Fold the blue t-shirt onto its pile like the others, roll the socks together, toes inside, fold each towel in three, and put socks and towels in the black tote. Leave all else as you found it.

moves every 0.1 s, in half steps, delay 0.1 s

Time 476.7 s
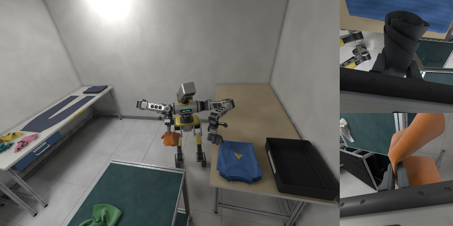C532 R469712500491579439512561578007e410671568 L557726487499600495462495408035e602682545

hold
hold
hold
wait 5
L535500512500492500500
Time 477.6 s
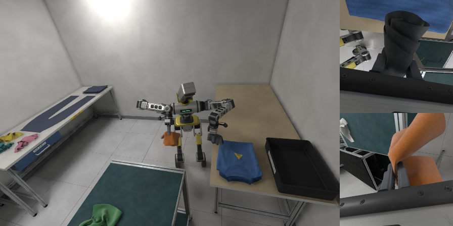C532 R469712500491579439512561578007e410671568 L557726487499600495462495408035e602682545

L572500524499482498500
L588500529501478498500
L587498530501478498500
L585500531501480498500
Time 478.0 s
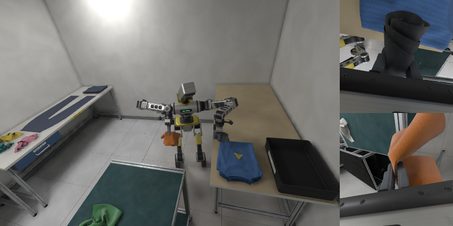C532 R469712500491579439512561578007e410671568 L571726492501600495474496404035e611683551

L587500530501480498500
L587500530501478498500
L584498529501478498500
L585500531501480498500
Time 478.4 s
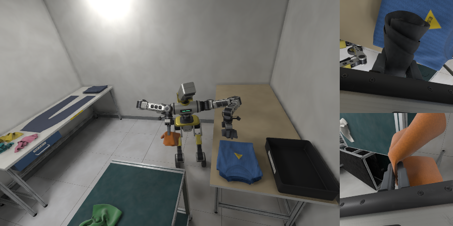C532 R469712500491579439512561578007e410671568 L590726498503600496489496401035e623686560

L587500530501480498500e534514544
L587500530501478498500
L584498529501478496500
L584500529501480496500
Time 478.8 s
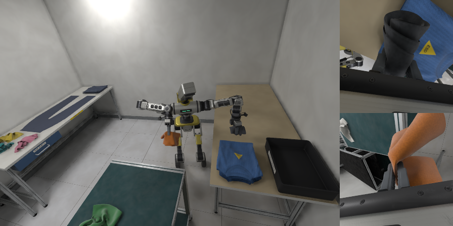C532 R469712500491579439512561578007e410671568 L608726505505600497505497400035e631690570

L585502531501480498500
L581508532499478498500
L577516533497476497500
L573518534497476497500
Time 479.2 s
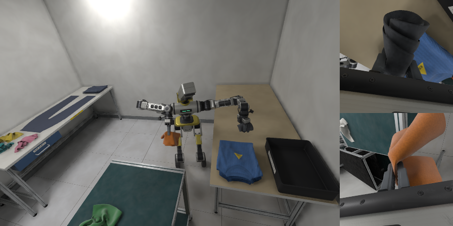C532 R469712500491579439512561578007e410671568 L626727512507600498521496402035e636696578

L573518534497478497500
L573520534497478497500
L576520535497476497500
L576518535498476499500
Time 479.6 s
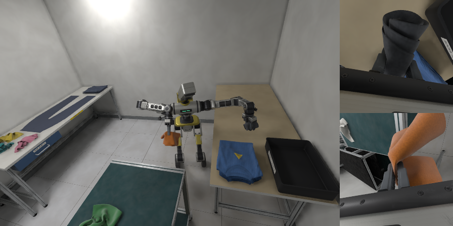C532 R469712500491579439512561578007e410671568 L642731519509600496537493407035e640703587

L573518534498478499500
L573520534497478497500
L573520534497476497500
L574518536497476497500
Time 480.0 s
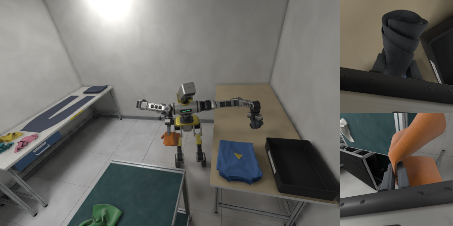C532 R469712500491579439512561578007e410671568 L658735527511599496552490415035e642710594

L574518536497478497500
L573520534497478497500
L575520533497476497500
L575520533497476497500
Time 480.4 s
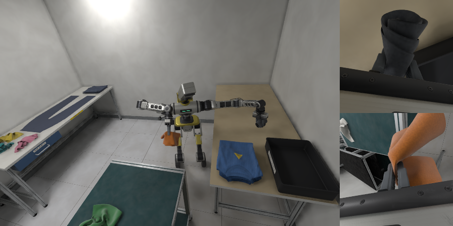C532 R469712500491579439512561578007e410671568 L674740535513599495566488426035e642715598

L574518536497478497500
L573518534497478497500
L571520535497478497500
Re498500501 L559524530497480497500e500510500
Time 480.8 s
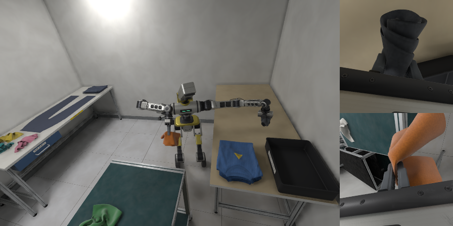C532 R469712500491579439512561578007e410671568 L690744542515599495577485439035e643716600

L545528524497484497500
L537532520496486499500
L538534522498486499500
L539532524497486497500
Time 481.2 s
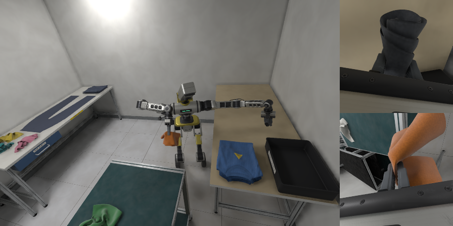C532 R469712500491579439512561578007e410671568 L700750548517598495584483449035e642718600

L538530522497486497500
L536530522498486499500
L536532522498486499500
L538532522498486499500
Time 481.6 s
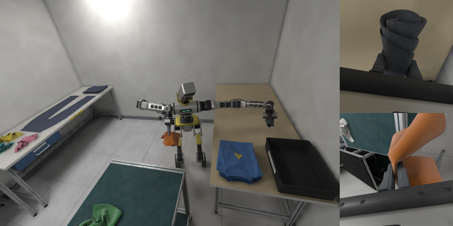C532 R469712500491579439512561578007e410671568 L708757553519598495589481458035e642718600

L535530519496488499500
L522526512
L508524506499498498500
L500522500
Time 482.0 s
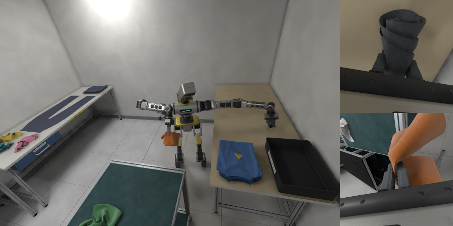C532 R469712500491579439512561578007e410671568 L714763557519598494591480465035e642716598

L500522500
L500522500
L500524500
L500522500
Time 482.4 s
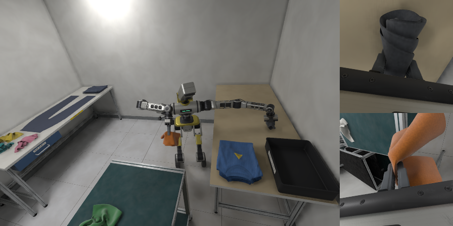C532 R469712500491579439512561578007e410671568 L713768556520598495591479465035e642717599

L500522500
L500522500
L500520500
L500512500
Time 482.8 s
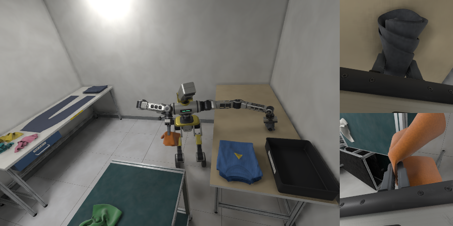C532 R469712500491579439512561578007e410671568 L713773556520598495591479465035e642718599

hold
hold
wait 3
L502502501
hold
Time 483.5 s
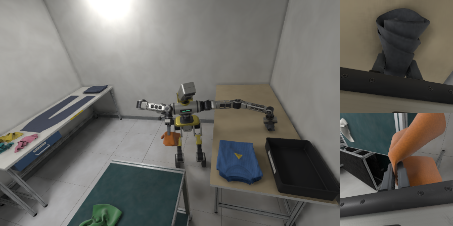C532 R469712500491579439512561578007e410671568 L713774556520598494591479465035e642718599

hold
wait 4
L500500500500500500540
L500500500500500500540
L500500500500500500540
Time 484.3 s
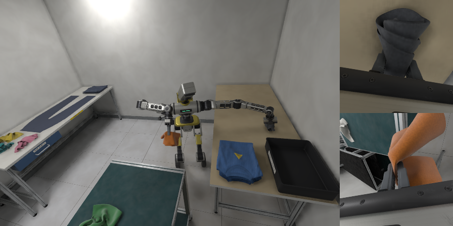C532 R469712500491579439512561578007e410671568 L714774557520598495591479465047e642717599

L500500500500500500525
hold
hold
hold
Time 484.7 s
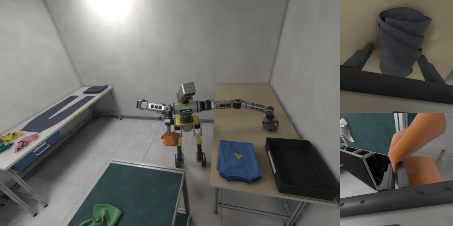C532 R469712500491579439512561578007e410671568 L714774556520598494591479465099e642717599

hold
hold
hold
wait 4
L494488502
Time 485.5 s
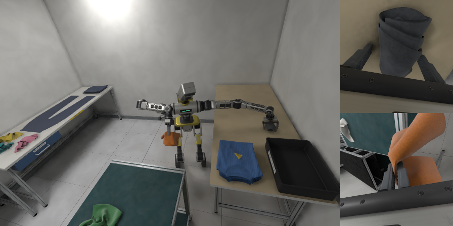C532 R469712500491579439512561578007e410671568 L714774556520598494591479465099e642717599

L490472503
L490460503
L492460502
L493464504
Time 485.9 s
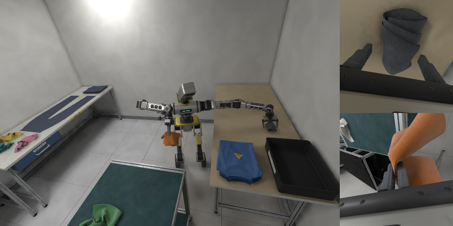C532 R469712500491579439512561578007e410671568 L712768557520598494591479465100e642719601

L491466505
L490468503
L490470501
L490470503
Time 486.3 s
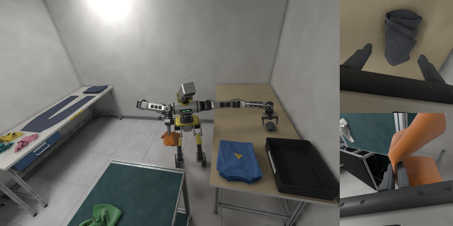C532 R469712500491579439512561578007e410671568 L710760558520598494591479465100e642719603

L490468503
L490468503
L490472503
L494484502
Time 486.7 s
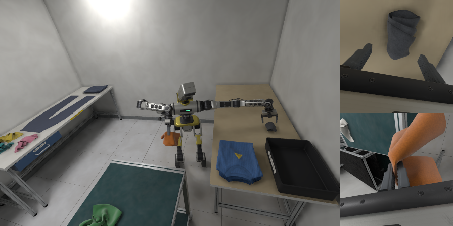C532 R469712500491579439512561578007e410671568 L708753558520598494591479465100e642719604

hold
hold
L500500500
L497496503500500500460
L481480512501502504500
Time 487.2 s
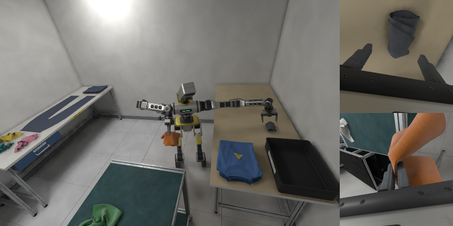C532 R469712500491579439512561578007e410671568 L708752558520598495591479465100e642719604

L464464526502506508500
L455456531503506510500
L456458532505506509500
L457472532504506507500
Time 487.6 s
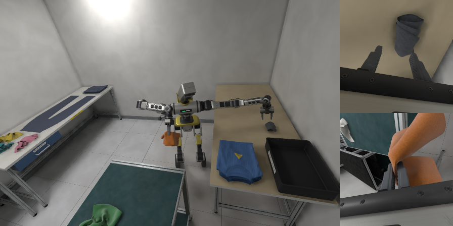C532 R469712500491579439512561578007e410671568 L701746563516599495591484462060e642721607

L458486534502506506500e495506544
L459494536502506506500e493488561
L452492542504506505500e489478572
L444488549502506506500e484482576
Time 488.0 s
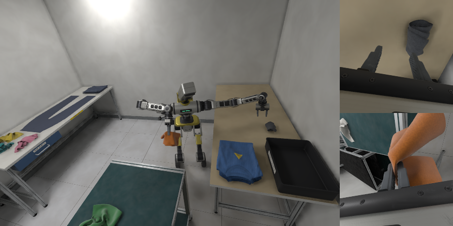C532 R469712500491579439512561578007e410671568 L692741570511599496590488458060e641722616

L441486552502508508500e481478573
L441488552502508508500e476480570
L440488550502508508500e472480567
L441490552502508508500e470478566
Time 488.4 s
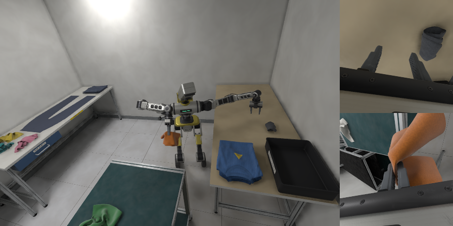C532 R469712500491579439512561578007e410671568 L680739580508600498588492453060e637718632

L441490552502508508500e467482562
L441488552502508508500e463480557
L441490552502508508500e461482556
L444492549502508508500e460484552
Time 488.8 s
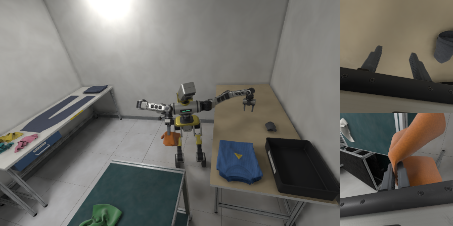C532 R469712500491579439512561578007e410671568 L667736591503600499585497447060e629713645

L465494530e474488531
L488498510
hold
hold
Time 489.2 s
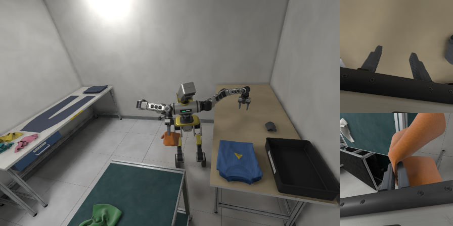C532 R469712500491579439512561578007e410671568 L659735598500600500583500444060e624711652

hold
hold
L500500500
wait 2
L499500496 B500500501
R502500499 B500500503
R506500498500500500500 L500500494500502500500 B500500506
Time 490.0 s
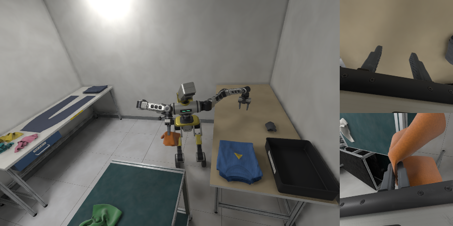C532 R469712500491579439512561578007e410671568 L659735598500600500583500445060e624711652

R510500497500498500500 L500500494 B500500508
R510500497 L499500490500502500500 B500500510
R508500498 L497500484500502500500 B500500512
R508498498499498498500 L496500480500504500500 B500500514
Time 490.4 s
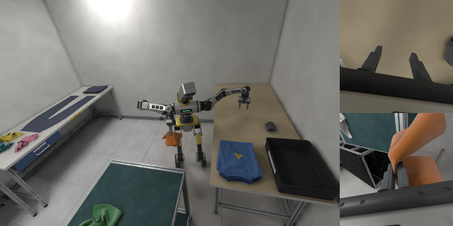C532 R473713499493579439509561579007e412671565 L659735600500600500584500445060e624710654

R508500498 L497500478500504500500 B500500516
R506500498500498500500 L496500474498506501500 B500500517
R506500498 L496500468498506501500 B500500518
R506500498 L496500466500506500500 B500500520
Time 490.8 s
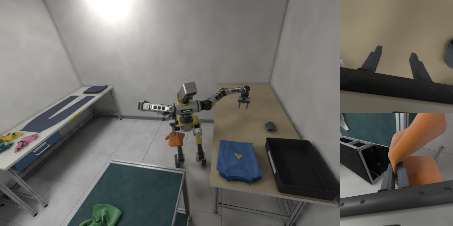C532 R480712497497579439505561579007e416671560 L660735601500600500585500447060e624710657

R506500498500498500500 L495500464500508500500e518500478 B500500521
R506500498 L495500462500508500500e521504475 B500500522
R506500498 L495500458500508500500 B500500523
R504500499 L495500456500508500500 B500500524
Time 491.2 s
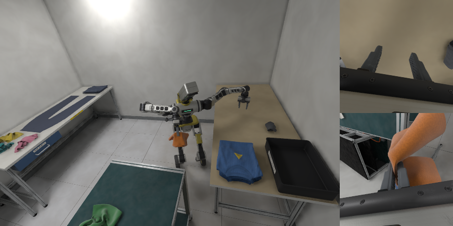C532 R489712495502579439499561579007e420671553 L660735603500600500585500447060e626710659

R502500499 L494502454500508500500 B500500524
R502498499500498500500 L494500452500510500500 B500500524
L494500452500510500500 B500500524
L494500452500510500500 B500500524
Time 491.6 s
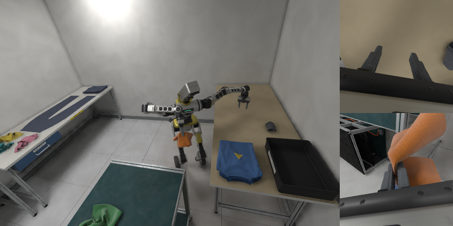C532 R499712493506579439493561579007e426670546 L660735603500600500585500448060e628708661

L494500454500510500500e524504468 B500500523
R498500501 L494500454498510501500e525508465 B500500523
R498500501 L494500454498508501500 B500500522
R498500501 L494500454500508500500 B500500521
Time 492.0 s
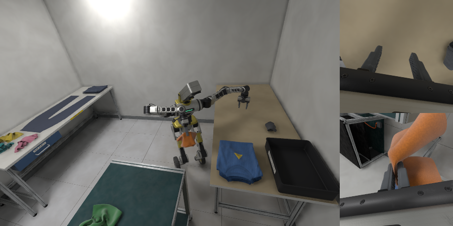C532 R507712492511579440487561578007e431671540 L660735603500600500585500447060e630709662

R496502501 L495500456500508500500 B500500519
R494500500500502500500 L495500458500508500500 B500500518
L496500459500508500500 B500500517
R496500499 L495500464500508500500 B500500516
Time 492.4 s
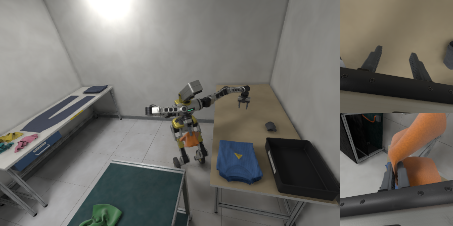C532 R514712492514579440483561577007e435671536 L660735602500600500585500447060e632709662

R494500500 L496500466500508500500 B500500514
R492500500 L495500470500506500500 B500500511
R492500500500502500500 L496500472500506500500 B500500509
R492500500 L497500476 B500500507
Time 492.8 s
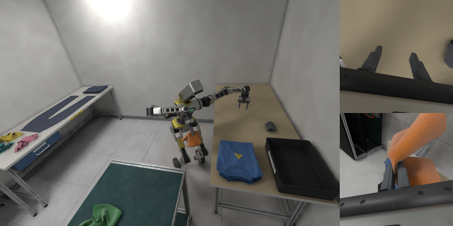C532 R518712492516579441480561576007e437671533 L660735601499600500584501446060e634709661

R494500500501502502500 L498500480499504498500 B500500506
R492500500 L499500484
R492500500 L498500488500502500500
R492500500500502500500 L499500490
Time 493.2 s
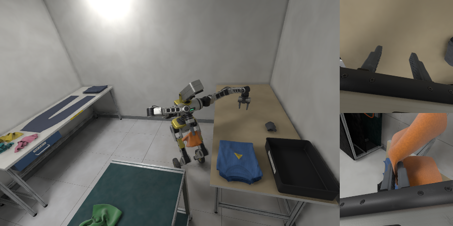C532 R519713492516579441480561577007e438671532 L659735599500600500584500445060e635710660

R494498500 L498500492500502500500
hold
R498500501 L499500498
hold
